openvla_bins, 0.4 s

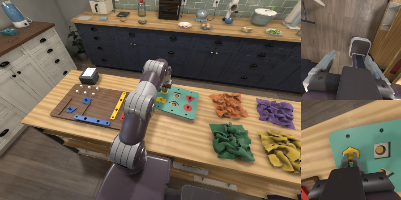R 113 -78 951, 8 45 89, 94 26 -22, 15. L -416 530 301, 0 62 78, 21 -76 61, 94. Base. Head -78 51. Camera 752, 0 -62 -78

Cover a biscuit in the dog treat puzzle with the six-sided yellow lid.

128 127 128 128 128 128 97 128 128 128 128 128 128 255 128 128 128 128 128
